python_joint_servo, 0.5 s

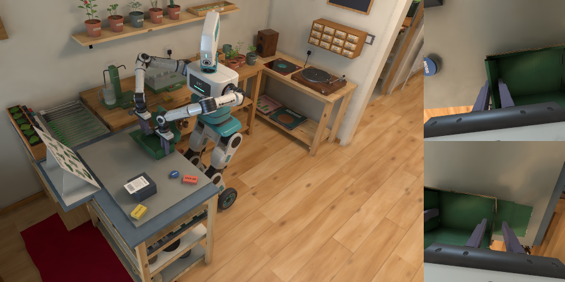R joints 110 25 -123 89 -68 68 52, 489 -138 81, -4 0 -100, 3 -100 0, 44. L joints 108 13 -126 88 -70 61 65, 480 73 43, 0 2 -100, 3 -100 -2, 22. Torso joints 336. Base. Camera 1265 1284 1307, -54 -55 -63, -74 67 5
right.servo_j([1.923, 0.434, -2.151, 1.557, -1.179, 1.195, 0.911])
right.gripper.move(0.044)
left.servo_j([1.881, 0.235, -2.199, 1.538, -1.214, 1.069, 1.140])
left.gripper.move(0.022)
torso.move(0.336)
base.move(0.000, 0.000, 0.000)

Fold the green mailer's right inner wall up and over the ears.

right.servo_j([1.882, 0.427, -2.189, 1.608, -1.270, 1.096, 0.991])
right.gripper.move(0.004)
left.servo_j([1.881, 0.234, -2.200, 1.538, -1.215, 1.070, 1.142])
